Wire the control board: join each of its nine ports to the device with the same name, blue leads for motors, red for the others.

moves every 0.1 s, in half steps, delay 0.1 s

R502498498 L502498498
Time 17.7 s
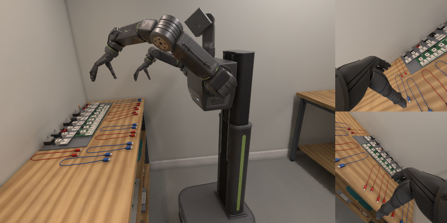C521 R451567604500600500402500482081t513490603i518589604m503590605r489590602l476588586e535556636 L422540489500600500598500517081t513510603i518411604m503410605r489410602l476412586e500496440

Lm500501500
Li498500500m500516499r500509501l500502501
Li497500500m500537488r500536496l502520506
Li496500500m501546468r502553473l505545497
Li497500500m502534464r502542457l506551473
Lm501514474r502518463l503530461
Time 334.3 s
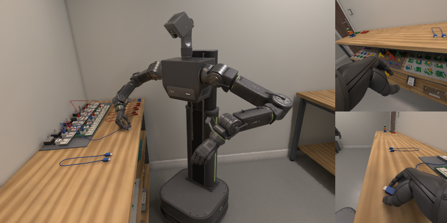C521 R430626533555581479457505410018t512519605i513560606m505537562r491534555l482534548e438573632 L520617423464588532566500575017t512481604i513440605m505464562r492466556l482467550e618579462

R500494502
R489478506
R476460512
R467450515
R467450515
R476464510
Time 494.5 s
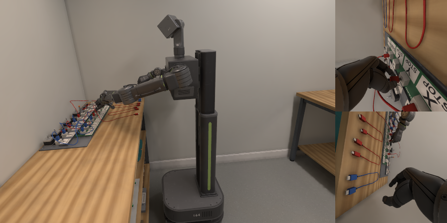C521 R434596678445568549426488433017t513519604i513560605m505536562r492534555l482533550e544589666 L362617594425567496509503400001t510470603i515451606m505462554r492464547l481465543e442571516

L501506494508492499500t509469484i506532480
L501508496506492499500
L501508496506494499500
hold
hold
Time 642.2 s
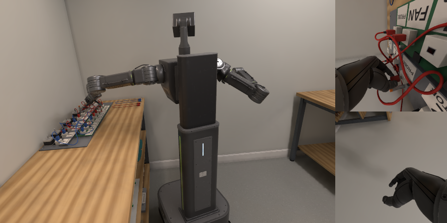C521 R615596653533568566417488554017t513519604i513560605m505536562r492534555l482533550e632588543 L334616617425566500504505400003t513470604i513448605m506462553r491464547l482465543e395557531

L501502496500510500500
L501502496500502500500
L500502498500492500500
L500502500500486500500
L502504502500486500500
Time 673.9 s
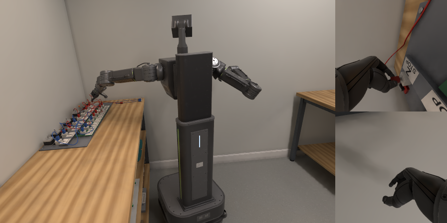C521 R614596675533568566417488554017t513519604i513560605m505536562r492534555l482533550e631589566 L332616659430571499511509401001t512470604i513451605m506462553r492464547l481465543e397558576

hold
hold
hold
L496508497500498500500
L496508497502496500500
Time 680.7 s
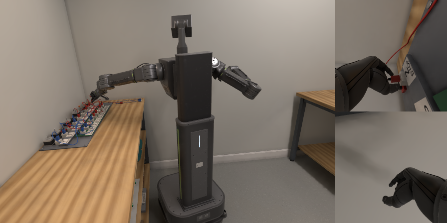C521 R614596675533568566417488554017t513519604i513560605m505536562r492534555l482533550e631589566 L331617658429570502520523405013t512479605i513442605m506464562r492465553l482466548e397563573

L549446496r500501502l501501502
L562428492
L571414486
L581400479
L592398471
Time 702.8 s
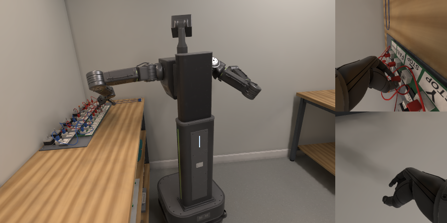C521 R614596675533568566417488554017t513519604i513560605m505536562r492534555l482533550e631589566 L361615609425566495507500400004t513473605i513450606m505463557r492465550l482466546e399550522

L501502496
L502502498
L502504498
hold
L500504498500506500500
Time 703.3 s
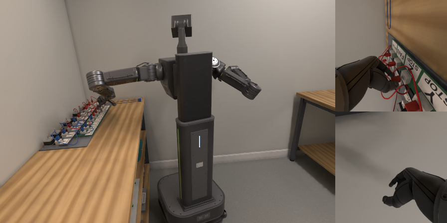C521 R614596675533568566417488554017t513519604i513560605m505536562r492534555l482533550e631589566 L361615608424565496509504400004t513473605i513450606m505463557r492465550l482466546e399550522

L500504498500510500500
L500504498500506500500
L500502500500494500500t502494498
L500502500500484500500t502493498i501507498
L500502502500482500500t502492498i501508498m500500499r500500499l500500499
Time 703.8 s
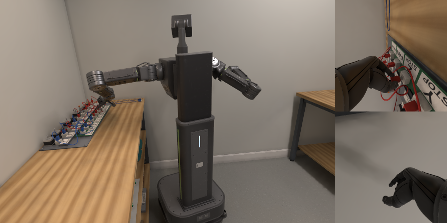C521 R614596675533568566417488554017t513519604i513560605m505536562r492534555l482533550e631589566 L361616608424565498506504400004t513473604i513450606m505463557r492465550l482466546e399550521

L500504502500492500500t502491498i501509497m500500498r500499498
L500502500500502500500t502490497i501510496l500499498
Lt503489497i502511496m500500498r500499498
Lm500500498
Ll500500499
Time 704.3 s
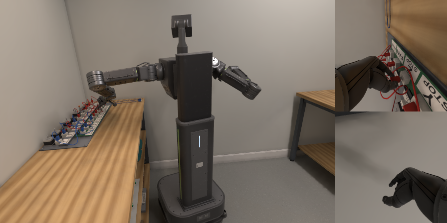C521 R614596675533568566417488554017t513519604i513560605m505536562r492534555l482533550e631589566 L361616608424565495510504401003t513472604i513450605m505463554r492464548l482465544e399550523

Lr500500499
hold
hold
L498502498500504498500t503481493i503519493l501500501
L498504500501506496500t505471486i506529485m500500501r500500501
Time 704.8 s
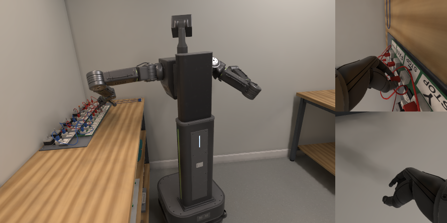C521 R614596675533568566417488554017t513519604i513560605m505536562r492534555l482533550e631589566 L361616608424565495510504401003t513472604i513450605m505463553r492464547l481465543e399550523

L498504498503504496500t505467483i506533481m500499500
L498506498504500499500i506533480r499500500
L498508498506496499500t506468482m500500499l500500499
L498508498508492499500
L498510498506492499500
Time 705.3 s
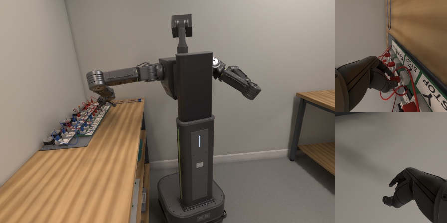C521 R614596675533568566417488554017t513519604i513560605m505536562r492534555l482533550e631589566 L361616608425566498508506401002t512470604i513451606m505462553r491464548l482465544e399550522

L496510497506492499500
hold
hold
hold
hold
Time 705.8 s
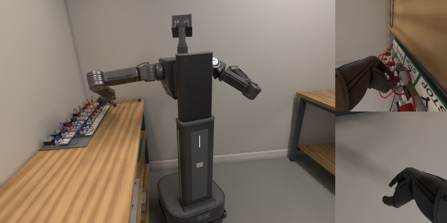C521 R614596675533568566417488554017t513519604i513560605m505536562r492534555l482533550e631589566 L361617608425566497513510401001t511470604i513450606m505462553r491464548l482465543e399550523

L498508498502500500500t508469483r500499499
L498508498504500503500
L498510498
L496510497504498501500
L496512497504496499500
L494514497
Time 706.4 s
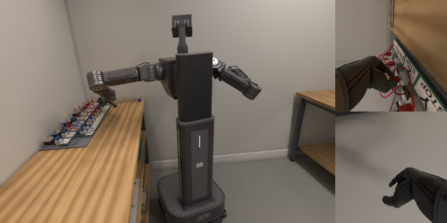C521 R614596675533568566417488554017t513519604i513560605m505536562r492534555l482533550e631589566 L362617608424565498513512402001t512470604i513450606m505462553r491463547l482465543e399550523

L494516497502496498500
L494516497502496498500
L494518497502496498500t510469483
L494516497502496498500
hold
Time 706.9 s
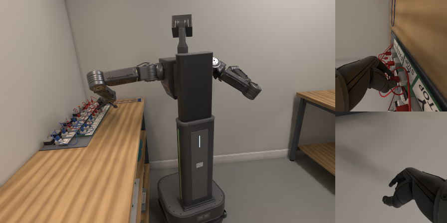C521 R614596675533568566417488554017t513519604i513560605m505536562r492534555l482533550e631589566 L361618608425566498515515402001t511470604i513450606m505462553r491463547l482465543e398551523

hold
hold
L496508497
L496506497
L496502497
L496500497
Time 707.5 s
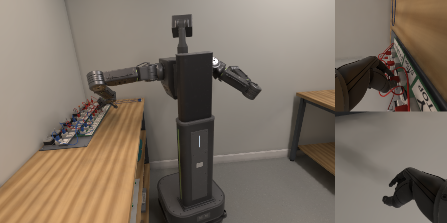C521 R614596675533568566417488554017t513519604i513560605m505536562r492534555l482533550e631589566 L361618608425566498516515402001t511470604i513450606m505462553r491463547l482465543e398551524

L498498498
L498496498
L498496498
L498496498
hold
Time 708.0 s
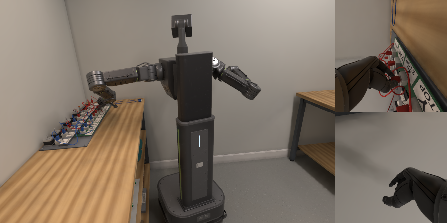C521 R614596675533568566417488554017t513519604i513560605m505536562r492534555l482533550e631589566 L361618608425566498516515402001t513470604i514451606m505462553r491463547l482465543e399550523

hold
Lt507475489i505526487
Lt502491497i501510497
Lt500501500i500499500
Lt500501500i500499500
Lt500501500i500499500
Lt500502500i500499500
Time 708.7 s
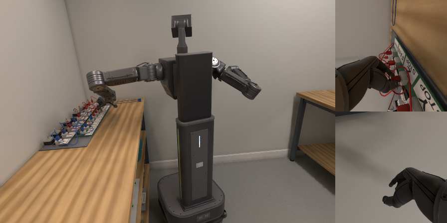C521 R614596675533568566417488554017t513519604i513560605m505536562r492534555l482533550e631589566 L361617608425566498516515402005t513473604i513448606m505462553r491463547l482465543e399550523

Lt500505499i500495499m500500501r500501501l500500501
Lt499508500i499491499m500500502r500500503l501502502
Li499493499m500501506r500501504l500501504
Li500497500m500500505r501503504l500501503
Lm500500505r500502504
L502498500i500501500m500500504r500501504l500500503
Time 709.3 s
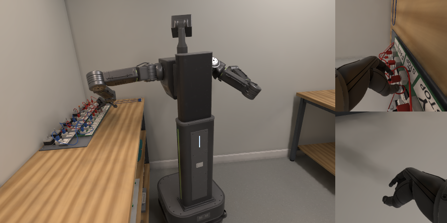C521 R614596675533568566417488554017t513519604i513560605m505536562r492534555l482533550e631589566 L361617608425566498516515402016t512480604i513440605m505463558r491465551l482467546e399550523

L506494499
L524478500
L546458502m500500501r500500501l501500501
L564432507e514496474
L573414512e510498475
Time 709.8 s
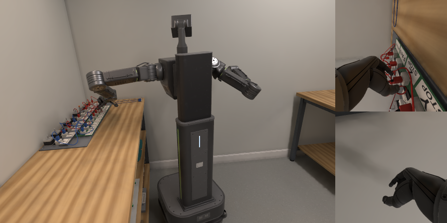C521 R614596675533568566417488554017t513519604i513560605m505536562r492534555l482533550e631589566 L364615608425566498516515402017t512481604i513440605m505463562r491466555l482467549e399550521

L579404525501500492500l500500501e506500487
L581410538501502482500
L570438552501504470500
L559470561501506460500
L548496565502508454500
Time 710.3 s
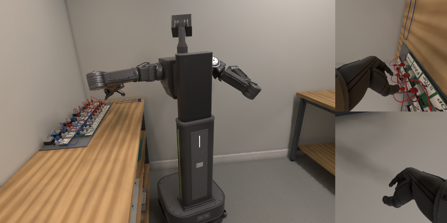C521 R614596675533568566417488554017t513519604i513560605m505536562r492534555l482533550e631589566 L379598613430571498517514403017t512481604i513440605m505463562r492466556l482467550e400550520

L541506568502508450500
L539510567503506448500
L541510568503506448500
L542512566505506448500
L542512566505506448500
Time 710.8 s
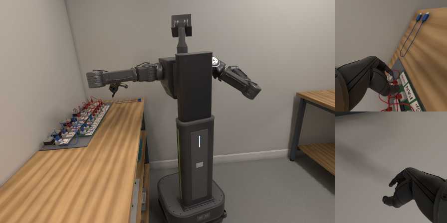C521 R614596675533568566417488554017t513519604i513560605m505536562r492534555l482533550e631589566 L389600628461592502516509402017t512481604i513440605m505463562r492466556l482467550e395549533

L540512565505506448500
L539512567503506448500
L539514567502508450500
L539514567504506450500
L539514567504506450500
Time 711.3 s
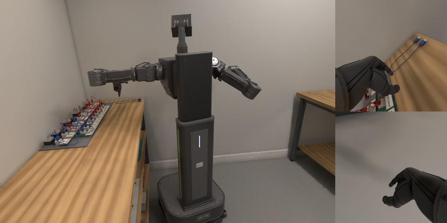C521 R614596675533568566417488554017t513519604i513560605m505536562r492534555l482533550e631589566 L398602640492600504515505401017t512481604i513440605m505463562r492466556l482467550e393549542

L540514565505506448500
L540514565505506448500
L540516565505506448500
L541516568503506448500
L541516568503506448500
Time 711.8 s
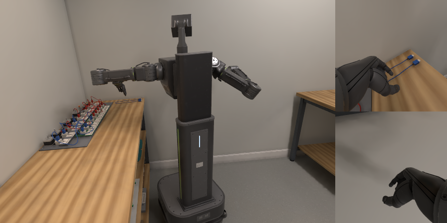C521 R614596675533568566417488554017t513519604i513560605m505536562r492534555l482533550e631589566 L407606655530595506511502401017t512481604i513440605m505463562r492466556l482467550e393552558

L541516568503506448500
L542518566504506450500e516538572
L538526561504504452500
L535536555505504458500
L524552538503502470500
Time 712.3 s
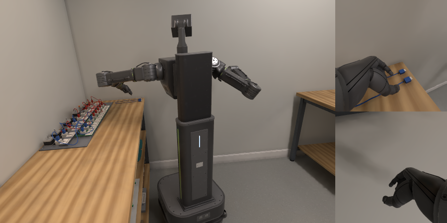C521 R614596675533568566417488554017t513519604i513560605m505536562r492534555l482533550e631589566 L415609667559581505508500400017t512481604i513440605m505463562r492466556l482467550e395558570

L515560521
L505548505
L502528498
L500510498
L500502498500500500500
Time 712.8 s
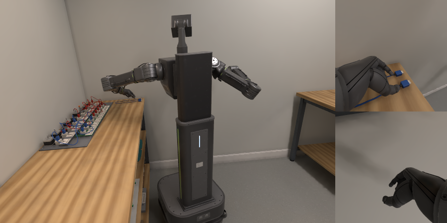C521 R614596675533568566417488554017t513519604i513560605m505536562r492534555l482533550e631589566 L419618673569572505507500400017t512481604i513440605m505463562r492466556l482467550e399567577

hold
hold
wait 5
L515512496500496500500
L529524497500492500500
L541534497500492500500
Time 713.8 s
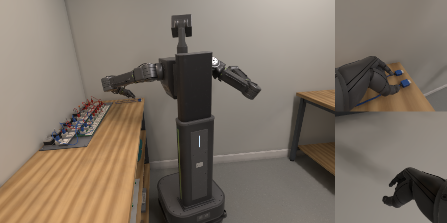C521 R614596675533568566417488554017t513519604i513560605m505536562r492534555l482533550e631589566 L419619673569572505507500400017t512481604i513440605m505463562r492466556l482467550e399567577

L541534499500492498500
L536530500
L528526501
L520518501
L512510500
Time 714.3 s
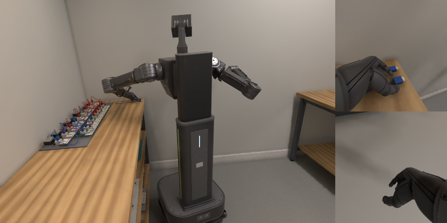C521 R614596675533568566417488554017t513519604i513560605m505536562r492534555l482533550e631589566 L426626673569572508511500401017t512481604i513440605m505463562r492466556l482467550e399570576

hold
hold
hold
hold
Lt500496500i500504500
L500500498
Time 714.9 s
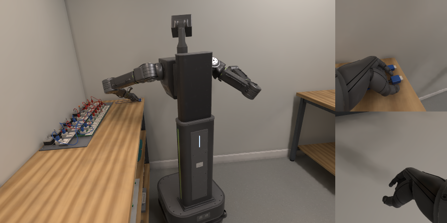C521 R614596675533568566417488554017t513519604i513560605m505536562r492534555l482533550e631589566 L428627673569572508512500401015t512480604i513441605m505463562r492466556l482467550e400570577

Lt500496500i500504500
Lt500496500i500504500
Li500504500
Lt500497500i500505500
Lt500496500i501505500
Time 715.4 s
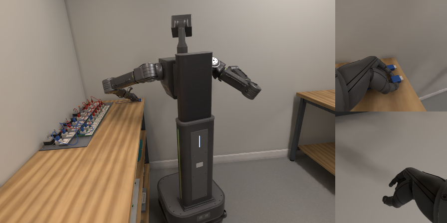C521 R614596675533568566417488554017t513519604i513560605m505536562r492534555l482533550e631589566 L428627673569572508512500401008t513476604i513447606m505463562r492466556l482467550e400571577

Lt500497499i500503499
Lt500493498i501507498m500500498r500500498l500500498
Lm500500497l501500498
Lt500496499i500503499r500500497l501500498
Lm500500497l500500498
Lr500500498l500500498
Lm500500498r500499498
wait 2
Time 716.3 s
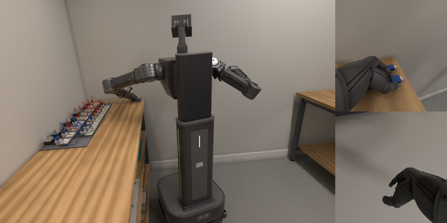C521 R614596675533568566417488554017t513519604i513560605m505536562r492534555l482533550e631589566 L428627673569572508512500401007t513475604i513448605m506463557r492466551l482467546e400571577

L500488498
L500466498e492474501
L500444500
L500432500500498502500
L502440498
L502460498
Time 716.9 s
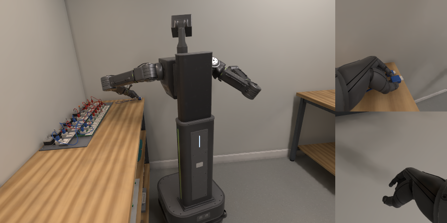C521 R614596675533568566417488554017t513519604i513560605m505536562r492534555l482533550e631589566 L428618673569572509512500401007t513475604i513447605m506463557r492466551l482467546e398564576

hold
hold
hold
hold
L488486478498500510500
L473470457498500522500
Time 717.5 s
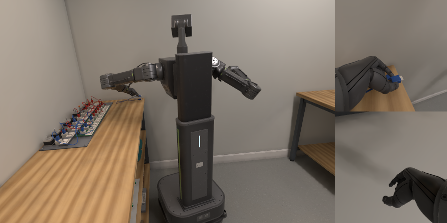C521 R614596675533568566417488554017t513519604i513560605m505536562r492534555l482533550e631589566 L428616673568572509512500401007t513475604i513447605m506463557r492466551l482467546e397563575

L456454434498500534500
L448446420497502542500t500496499i501505498l500499499
L443442415497502544500t500495499i501506498m500500499r500499499
L443440414494502546500t500493498i501507498m500500498r500499498l500499499
L441440413494502546500t500492498i501507498m500500498l500499498
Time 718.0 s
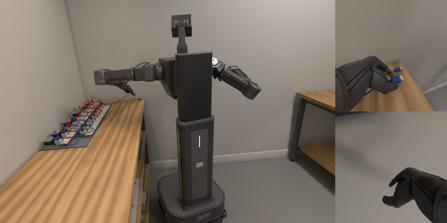C521 R614596675533568566417488554017t513519604i513560605m505536562r492534555l482533550e631589566 L417606658546588507512502401007t513475604i513448605m506463556r492465550l482466545e393551560

L441442413494502548500t501491497i501508497m500500498r500499498
L441444413496502548500t501491497i501509497m500500498r500499498
L440446413496502548500t501490497l500500499
L435450414496502548500m500499499
L431456415494502548500
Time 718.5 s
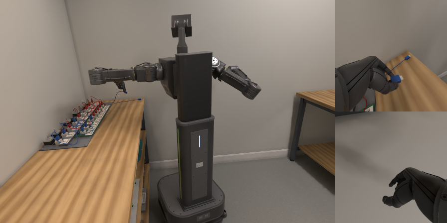C521 R614596675533568566417488554017t513519604i513560605m505536562r492534555l482533550e631589566 L406597643519598505510503401006t512474604i513448605m506463554r492464548l482465543e393548545

L425464416494502548500
L420470418494502548500
L414478421494502548500
L410484422494502548500
L405492423494502546500e525516435
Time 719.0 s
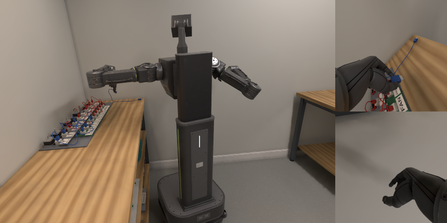C521 R614596675533568566417488554017t513519604i513560605m505536562r492534555l482533550e631589566 L389591627487599502508503400006t512474604i513448605m506462553r492464547l481465543e396549530

Re502496498 L401496423496502548500e527518438
L399500424496502548500t501492498i501508498m500500499e528520440
L397502424496502548500t501493499i501507499
L393510425496502546500i501508498
L389518427494502546500i501507498m500500501
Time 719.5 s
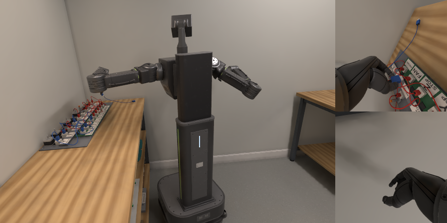C521 R614596675533568566417488554017t513519604i513560605m505536562r492534555l482533550e631589566 L366590611453588500506503400007t512474604i513448605m506462552r492464547l481465543e402552515

L383530434495502542500t501494498i501506498
L382544440496500538500t501493498i501507498e511504484
L387558451497500532500t501492498i501508498e502510498
L397568459498500526500t501491497i501509497
L424572471499500520500t502490497i502510497
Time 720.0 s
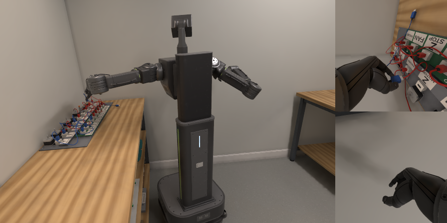C521 R614596675533568566417488554017t513519604i513560605m505536562r492534555l482533550e631589566 L343599599433574498505501400007t513474604i513448605m506462553r492464547l481465543e405553512

L450574482i502511497m500500499
L477568492
L490560496
L498542498t501491498i501509497
Lt500495499i500505498m500500501
